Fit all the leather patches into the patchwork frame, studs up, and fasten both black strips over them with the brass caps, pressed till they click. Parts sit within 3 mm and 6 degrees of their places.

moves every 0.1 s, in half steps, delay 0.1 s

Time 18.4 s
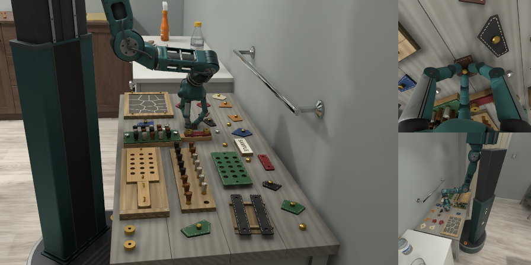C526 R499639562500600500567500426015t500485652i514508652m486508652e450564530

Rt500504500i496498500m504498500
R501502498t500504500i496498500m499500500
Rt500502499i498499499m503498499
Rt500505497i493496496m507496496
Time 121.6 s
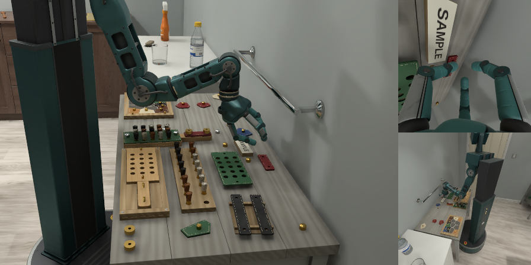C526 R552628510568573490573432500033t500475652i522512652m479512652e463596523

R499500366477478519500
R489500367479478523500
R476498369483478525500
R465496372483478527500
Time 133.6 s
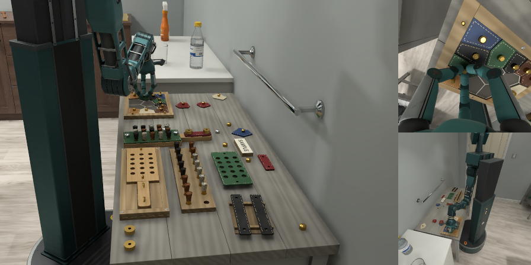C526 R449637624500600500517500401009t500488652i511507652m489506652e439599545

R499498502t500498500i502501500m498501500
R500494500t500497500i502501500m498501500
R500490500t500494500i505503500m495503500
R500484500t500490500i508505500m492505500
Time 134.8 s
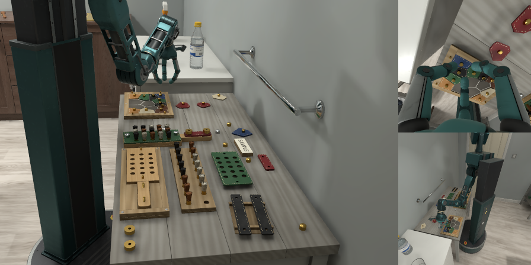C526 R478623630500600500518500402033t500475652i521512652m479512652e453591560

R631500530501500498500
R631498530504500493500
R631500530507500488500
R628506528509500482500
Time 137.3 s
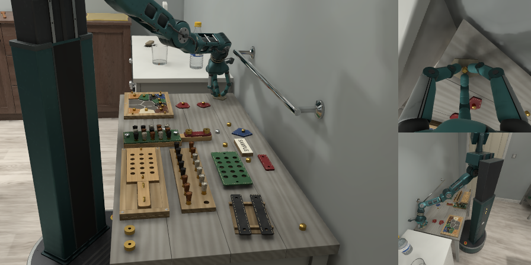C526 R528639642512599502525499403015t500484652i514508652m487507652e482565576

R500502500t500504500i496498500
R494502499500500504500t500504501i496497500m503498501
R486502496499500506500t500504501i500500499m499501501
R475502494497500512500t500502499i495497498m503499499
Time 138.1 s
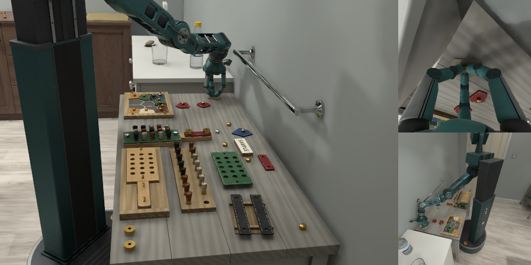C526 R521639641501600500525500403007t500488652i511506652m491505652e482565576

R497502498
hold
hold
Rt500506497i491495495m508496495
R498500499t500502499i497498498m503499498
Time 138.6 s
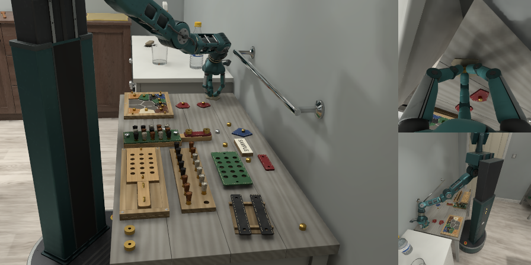C526 R520639641500600500525500403007t500488651i511506652m491505651e482565576

R498498499t500499500i501500500m499500500
R500498500t500499500i501501500
Rt500498500i501501500m499501500
Rt500498500i502501500m498501500
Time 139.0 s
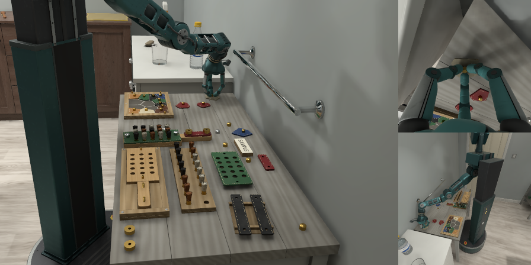C526 R520639640500600500525500403010t500487652i512507652m489506652e481566576

Rt500496500i503502500m496502500
Rt500497500i504502500
Rt500497500m496502500
hold
Rt500501501i498499500m501499501
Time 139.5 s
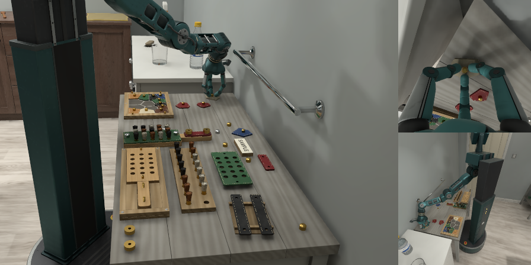C526 R520639641500600500525500403019t500482652i516509652m485509652e482566576

R500502500t500503501i496498500m503498501
R500506500
Rt500505500i496498500m505497500
Rt500505500i496498500m504497500
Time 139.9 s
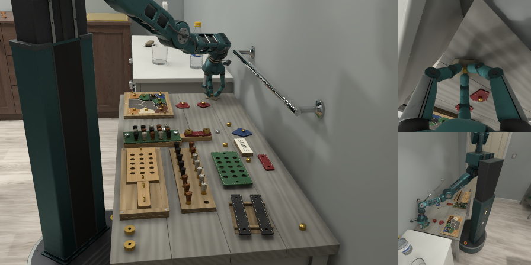C526 R520639641500600500525500403012t500485653i513507652m488507653e482565576

Rt500505500i496498500m504497500
Rt500501499i498499499m502499499
R500504500t500504497i494497496m506496496
Rt500508495i490494493m511494493
Rt500510495i488493493m512493493
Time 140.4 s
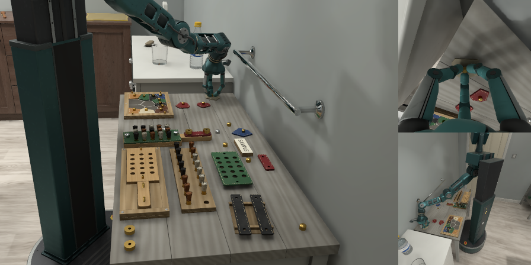C526 R520639641500600500525500403009t500487653i512507653m490506653e482565576

hold
Rt500508496i489494494m511494494
R499498497t500507497i490494495m510495495
Rt500506497i491495495m509495495
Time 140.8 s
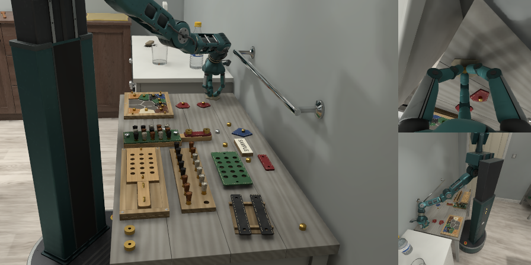C526 R520639641500600500525500403007t500488652i511506652m490506652e482565576

R500498500i492495496m508495496
hold
Rt500506497m508496496
Rt500505498i492496496
R500498500
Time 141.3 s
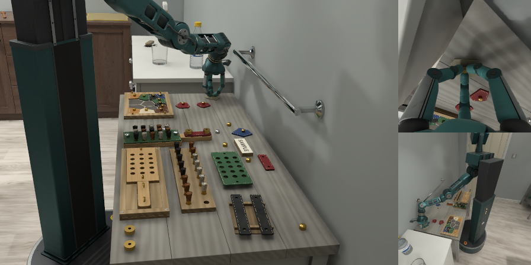C526 R520639641500600500525500403007t500488652i511506652m490506652e481566576

R500492500e500492500
R500480500i493496496m507496496e500480500
R500466500e500466500
R500454500e500460500
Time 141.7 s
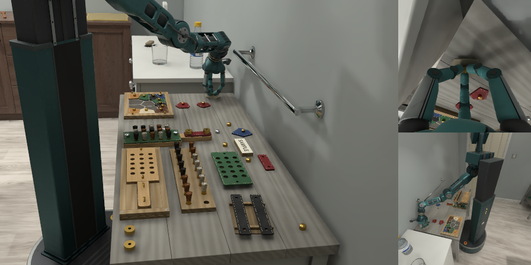C526 R520637641500600500525500403008t500488652i511506652m490506652e481564576

R498446499e497462498
R499448497e497462498
R500454500e500456500
R500458500e502454501
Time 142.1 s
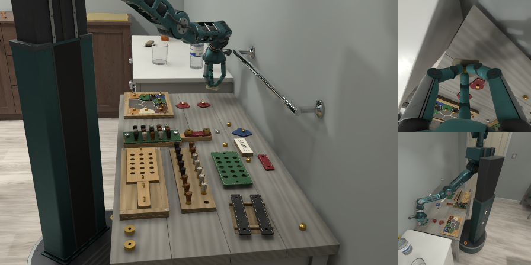C526 R520627640500600500525500403008t500488652i511506652m490506652e481556575

R500454500e500456500
R500456500e500456500
R500456500e500456500
R500456500e500456500
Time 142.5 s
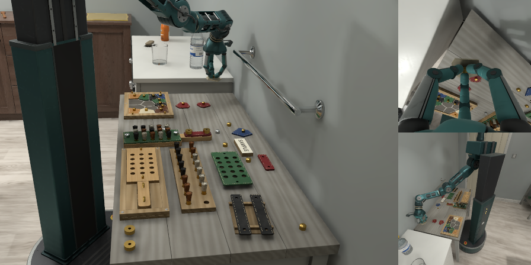C526 R520617641500600500525500403008t500488652i511506652m490506652e481546575

R500456500e500456500
R500458500e500456500
R500460500e502456501
R500468500e502452504
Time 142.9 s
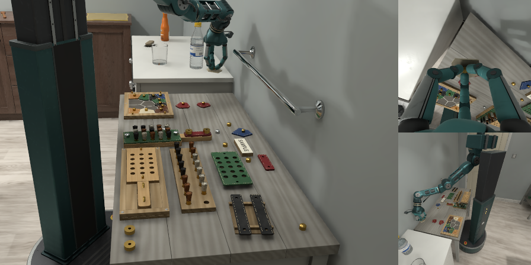C526 R520608641500600500525500403008t500488652i511506652m490506652e481537576

R500482500e502464504
hold
R499500497
hold
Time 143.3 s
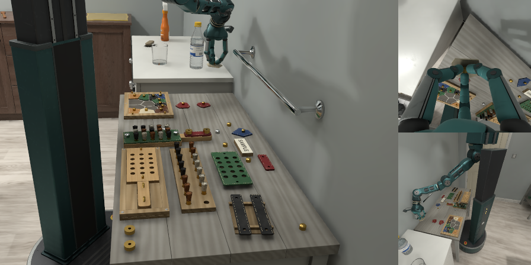C526 R520604641500600500525500403008t500488652i511506652m490506652e482530576

hold
hold
R497502501498494496500
R496506500496486491500
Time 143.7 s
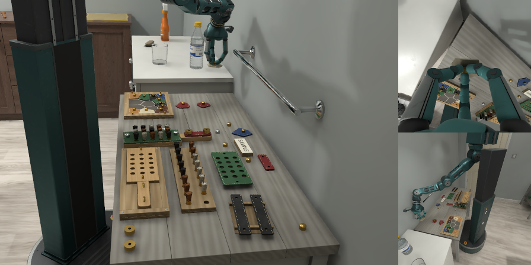C526 R520604640500600500525500403008t500488652i511506652m490506652e481530576

R491514499496470484500
R487520499494456475500
R485522502492442467500
R479524504490430462500
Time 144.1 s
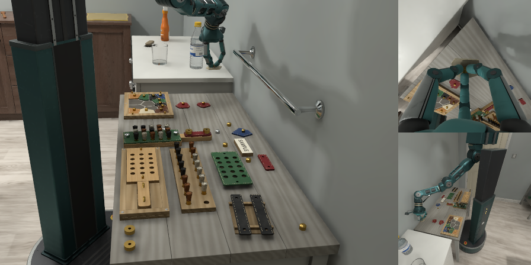C526 R519607640515599498548491413008t500488652i511506652m490506652e478532576

R477524507490424459500
R473522510489420461500
R468518514489418463500
R463518515490418466500
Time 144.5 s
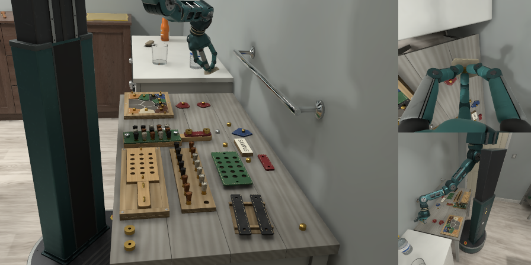C526 R514612642542590508581466452008t500488652i511506652m490506652e470539576

R457518516491418469500
R456516515490416470500
R452518513489416472500
R449520511490414473500
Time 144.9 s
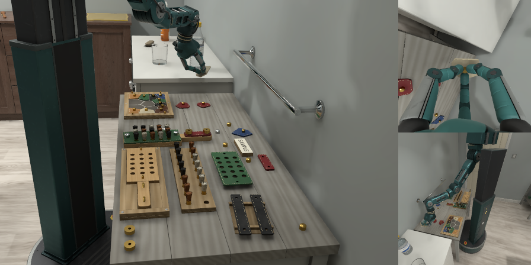C526 R504616647550580534581443515008t500488652i511506652m490506652e460547573

R446522505492414474500
R444524496491416476500
R441528490488416477500
R441530481488416477500
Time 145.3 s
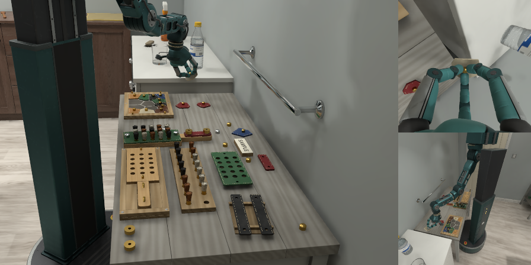C526 R492621647535575556545434560008t500488652i511506652m490506652e453553566

R440530471487416478500
R442530460486416477500
R441528446481418477500
R441524432476424478500
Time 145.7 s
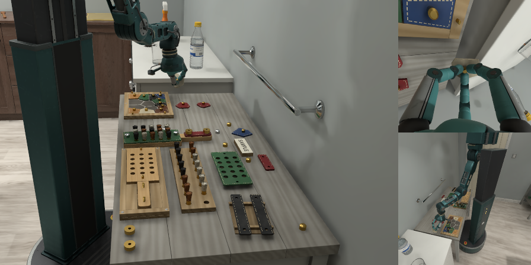C526 R481627641514577562497437578008t500488652i511506652m490506652e449557560

R438514421470430480500
R435506414465434481500
R432496408459442482500
R429488408455450485500
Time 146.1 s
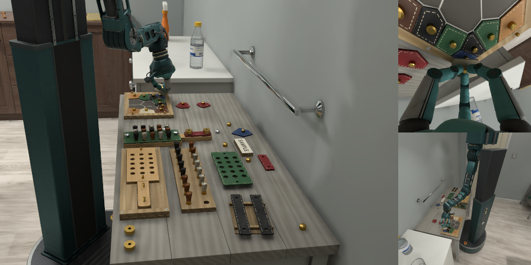C526 R467629623498589545449460576008t500488652i511506652m490506652e442562548

R424486410452456487500
R425490415452462487500
R434508428457472490500
R448524447466482494500
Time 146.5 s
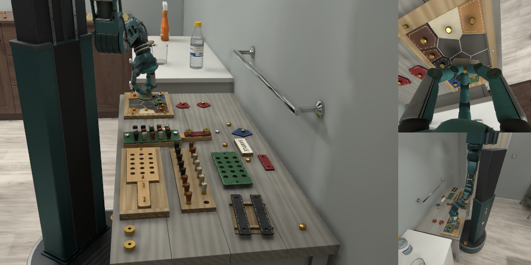C526 R450628601499600509423493564008t500488652i511506652m490506652e435564542

R469532470480490498500
R489528491491496499500
R498516499
hold
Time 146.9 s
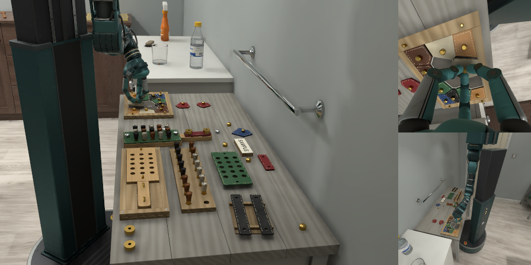C526 R446633597500600499420501560008t500488652i511506652m490506652e434564543

hold
R500500500
Ri494496497
hold
hold
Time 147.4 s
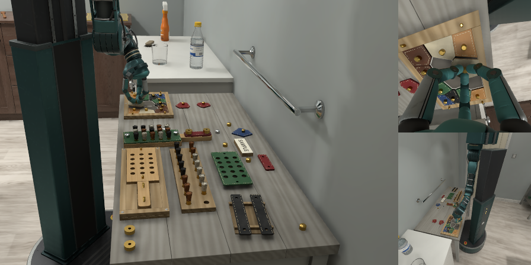C526 R446634597500600499420501560008t500488652i511506652m490506652e434564543

R501502503
R501504505
R503504507502502501500
R503506507
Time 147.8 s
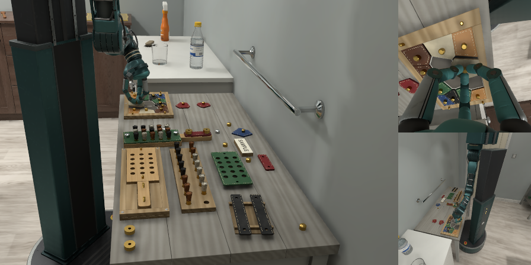C526 R446634598500600499420500561008t500488652i511507652m490506652e434564544

R502508504
R500508500
R500508500
R498508499
